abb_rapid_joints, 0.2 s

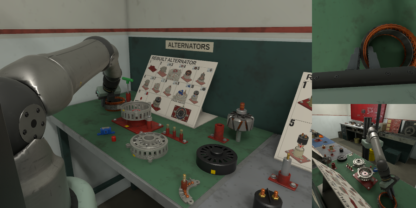R joints 26 78 21 39 6 36 -46, 846 -196 37, 56 17 -81, 28 -96 0, 17. Torso joints 546. Base. Camera -272 -118 404, 90 -29 -32, -31 -95 -1
MoveAbsJ [25.6,78.1,20.6,39.2,5.9,35.8,-46.2], vmax, fine, tool0;
g_MoveTo 16.7;
Set_torso [545.7];
Set_base [0.0,0.0,0.0];

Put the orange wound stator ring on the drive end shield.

MoveAbsJ [25.6,78.0,20.5,39.4,5.8,35.5,-46.1], vmax, fine, tool0;
g_MoveTo 0.3;
Set_base [-0.1,0.0,0.0];
